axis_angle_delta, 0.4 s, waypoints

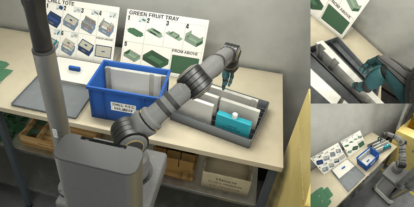R 567 -254 1010, -17 4 -98, 96 -22 -17, 35, tips 13 16 105, 17 64 105, 3 63 105. Base. Camera -670 -269 1885, 75 19 -63, 27 -96 2

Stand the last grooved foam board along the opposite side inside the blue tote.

position: -0.1 0.0 -2.9; gripper: 3.6; thumb: 0.0 0.0 0.0; index: 0.0 0.0 0.0; middle: 0.0 0.0 0.0
